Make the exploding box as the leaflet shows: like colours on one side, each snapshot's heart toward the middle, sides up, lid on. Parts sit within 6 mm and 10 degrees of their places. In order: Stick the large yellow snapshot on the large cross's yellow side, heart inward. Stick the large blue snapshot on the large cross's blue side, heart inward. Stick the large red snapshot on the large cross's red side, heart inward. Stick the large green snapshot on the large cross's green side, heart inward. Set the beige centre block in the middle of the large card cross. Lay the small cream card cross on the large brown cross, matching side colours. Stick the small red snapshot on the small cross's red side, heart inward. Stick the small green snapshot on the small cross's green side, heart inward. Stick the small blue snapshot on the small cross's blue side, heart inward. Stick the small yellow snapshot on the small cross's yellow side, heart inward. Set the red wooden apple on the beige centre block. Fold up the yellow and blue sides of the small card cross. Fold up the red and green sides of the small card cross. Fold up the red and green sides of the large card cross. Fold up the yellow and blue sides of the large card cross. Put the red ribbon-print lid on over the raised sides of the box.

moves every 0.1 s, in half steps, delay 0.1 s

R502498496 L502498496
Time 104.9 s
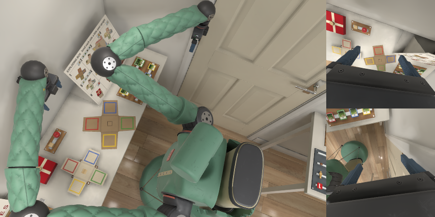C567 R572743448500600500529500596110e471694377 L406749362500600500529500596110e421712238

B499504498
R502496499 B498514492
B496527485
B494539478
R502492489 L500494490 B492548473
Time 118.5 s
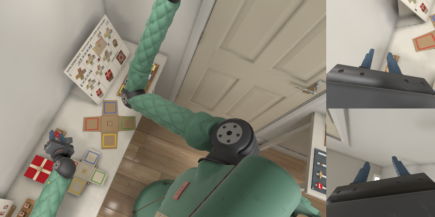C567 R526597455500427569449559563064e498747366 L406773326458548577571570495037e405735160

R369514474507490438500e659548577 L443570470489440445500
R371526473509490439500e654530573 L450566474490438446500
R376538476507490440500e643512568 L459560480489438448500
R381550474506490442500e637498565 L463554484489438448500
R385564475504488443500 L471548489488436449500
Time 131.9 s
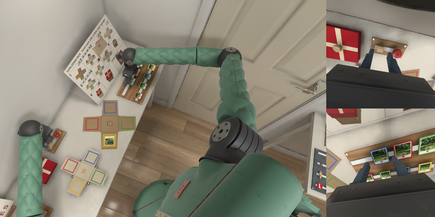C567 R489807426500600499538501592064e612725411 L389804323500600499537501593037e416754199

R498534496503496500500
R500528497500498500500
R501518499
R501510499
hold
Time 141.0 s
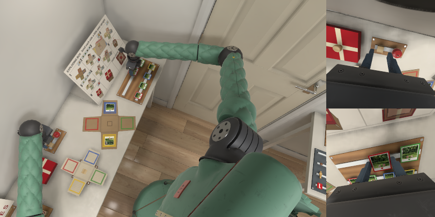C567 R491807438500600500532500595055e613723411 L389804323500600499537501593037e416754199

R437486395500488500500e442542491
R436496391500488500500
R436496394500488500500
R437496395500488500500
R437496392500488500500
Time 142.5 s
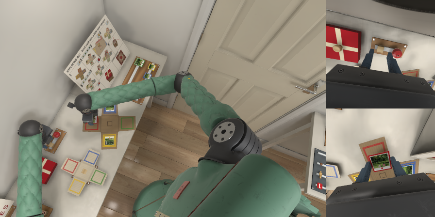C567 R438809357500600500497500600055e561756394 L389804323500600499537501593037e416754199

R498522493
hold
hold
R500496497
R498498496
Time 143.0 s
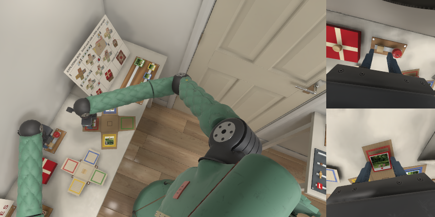C567 R437813355500600500495500600055e559758392 L389804323500600499537501593037e416754199

R499506496
R500516497500498500500
R503518497
R503516497
R500512497
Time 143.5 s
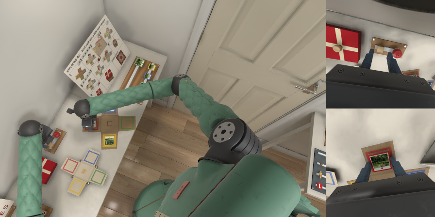C567 R437817355500600500494500600055e558759391 L389804323500600499537501593037e416754199

R500508497
hold
R503498497500500500510
R501496499500500500507
hold
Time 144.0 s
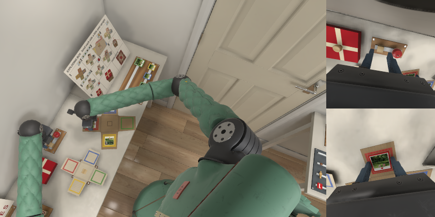C567 R437819355500600500494500600061e559759390 L389804323500600499537501593037e416754199

hold
hold
R500490497
R500484497
R503486497
R503490497500500500474
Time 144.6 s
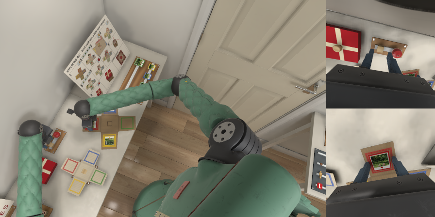C567 R437818355500600500494500600062e558759391 L389804323500600499537501593037e416754199

hold
R500498497
R500506497
R500510497
R501510499
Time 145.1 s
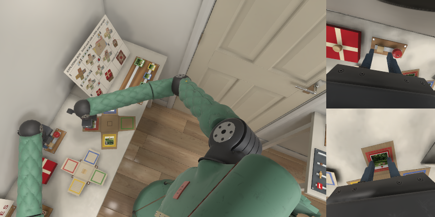C567 R437818355500600500494500600036e558759391 L389804323500600499537501593037e416754199

R501508499
R501508499
hold
hold
R501484499500502500500
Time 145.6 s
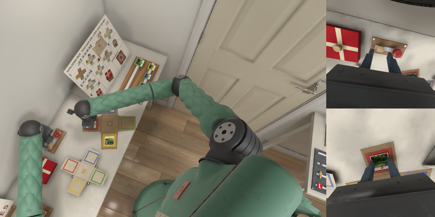C567 R437819355500600500494500600036e558759390 L389804323500600499537501593037e416754200

R506458506500504500500
R522440535501508501500
R542440566501510501500
R557458591500512500500
R563482602500512500528
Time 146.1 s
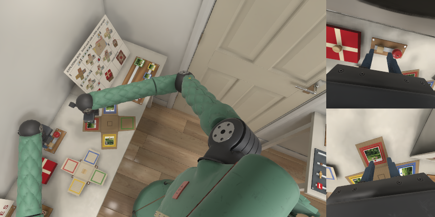C567 R442809363500600500500500600036e565755395 L389805323500600499537501593037e416754200

R563496605500512500500
R563496605500512500500
R562496603501512499500
R562496606501512499500
R564496606500512500500e554456524
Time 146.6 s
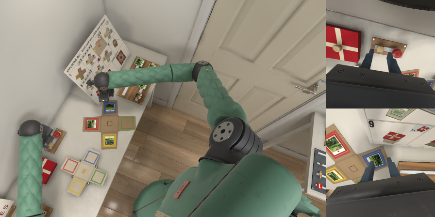C567 R461807394500600500512500599046e589742405 L389804323500600499537501593037e416754199

R564496606500512500500e550454523
R564498606500512500500
R562496603500510500500
R564494606501510499500
R563496602501512499500
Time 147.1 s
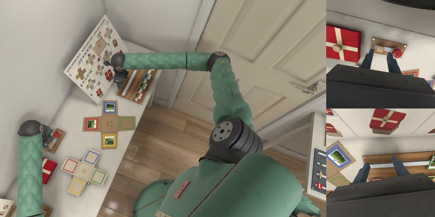C567 R477807420500600500522500598064e602731410 L389804323500600499537501593037e416754199

R564496606501512501500
R563496605501512501500
R562494603500510500500
R559496595500510500500
R545496574503508500500
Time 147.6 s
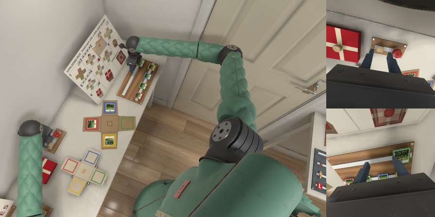C567 R495807449500600500532500595064e613721412 L389804323500600499537501593037e416754199

R529496545503506500500
R516494521
hold
R500496497500500500500
hold
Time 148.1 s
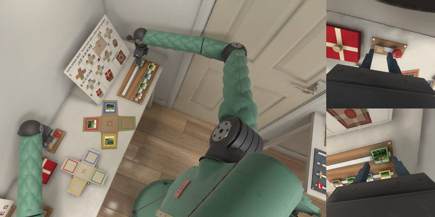C567 R502807461500600500536500593064e616718413 L389804323500600499537501593037e416754199

R500500497
R499514499
R497528500
R497532500
R499530499
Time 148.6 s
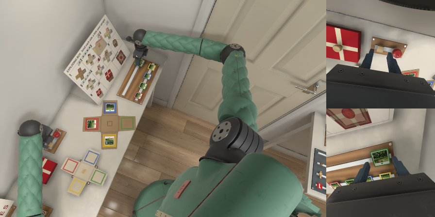C567 R502811461500600500536500593064e614721412 L389804323500600499537501593037e416754199

R500520497
R501508496500498500500
R503500497
hold
hold
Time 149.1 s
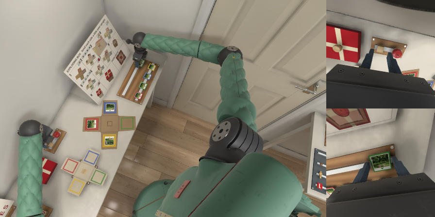C567 R501816461500600500535500594064e613723411 L389804323500600499537501593037e416754199

R501498499500502500488
hold
R501498499500500500500
hold
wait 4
R501478496500492500500
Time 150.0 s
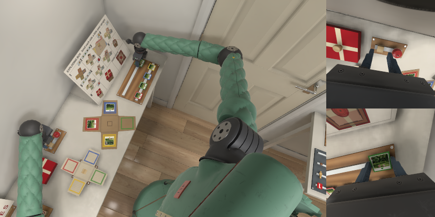C567 R501816461500600500536500593055e613723411 L389804323500600499537501593037e416754199

R503458491500480500500
R498446473500456500500
R496450449500434500500
R496464435500424500500
R493480427500420500500
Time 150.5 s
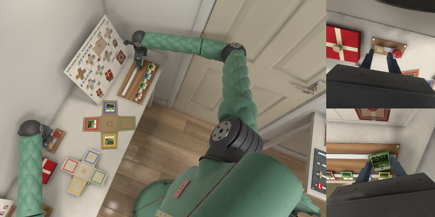C567 R501807455500600500505500600055e616717413 L389804323500600499537501593037e416754199

R491490417500418500500e494496503
R491494408500418500500
R491496403500420500500
R491498400499418499500
R489496401499418499500
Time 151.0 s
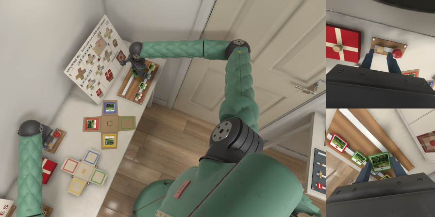C567 R498805433500600501434499575055e618713414 L389805323500600499537501593037e416754199

R491496403499420501500
R491496403499418501500
R491498403500418500500
R489498401500418500500
R491498400500418500500
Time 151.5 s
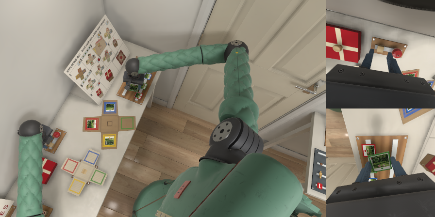C567 R494804407500600500400500507055e616715414 L389804323500600499537501593037e416754199

R491496403500418500500
R490496404500420500500
R491498400499418499500
R492498401499418499500
R491500411500418500500
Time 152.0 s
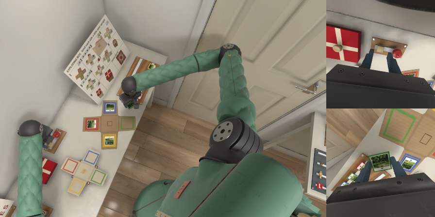C567 R491805380500600500424500435055e609721413 L389804323500600499537501593037e416754199

R493506421500420500500
R493518429500422500500
R496528441500428500500
R496532460500444500500
R498530482500462500500
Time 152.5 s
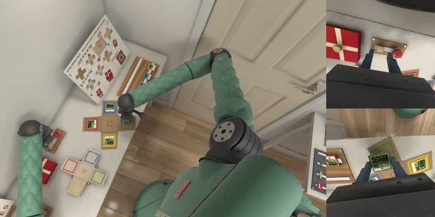C567 R488810359500600500494500400055e599729411 L389804323500600499537501593037e416754199

R501516493499482501500
hold
hold
R501498499
hold
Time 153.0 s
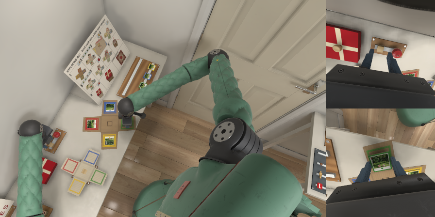C567 R488813358500600500506500400055e599730411 L389804323500600499537501593037e416754199

hold
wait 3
R501508499
R503518497501500499500
R501520496
R500518497
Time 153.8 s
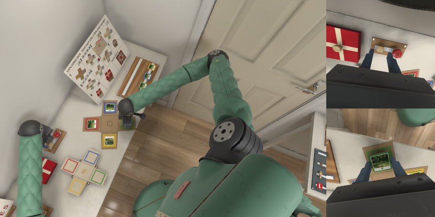C567 R488816358500600500506500400055e598731411 L389804323500600499537501593037e416754199

R501512499
R501506499
hold
R500498497500500500510
R500498497500500500507
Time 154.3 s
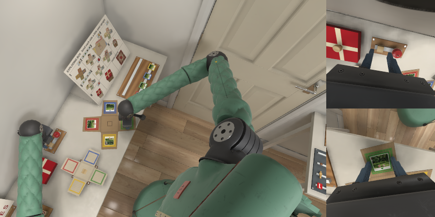C567 R488819358500600500506500400055e598732410 L389804323500600499537501593037e416754199

hold
hold
R501496499
R501492499
R500486497
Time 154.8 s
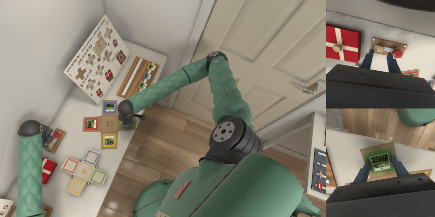C567 R488819358500600500506500400062e598732410 L389804323500600499537501593037e416754199

R500484497
R501488499500500500474
hold
R500500497
R500506497
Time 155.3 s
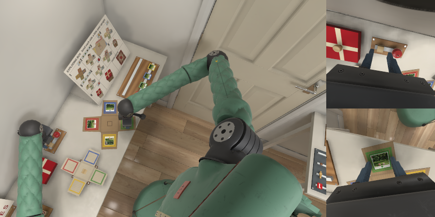C567 R488817358500600500506500400036e598731410 L389804323500600499537501593037e416754199

R501510496
R503510497
R501508499
R501508499
hold
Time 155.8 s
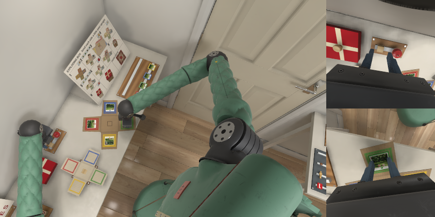C567 R488819358500600500506500400036e598732410 L389804323500600500537501593037e416754199

hold
R501490499500508500500 L501516499
R501474499500518500500 L503534497501498499500
R503460503501540501500 L504540496
R504454507501566501500 L503534494
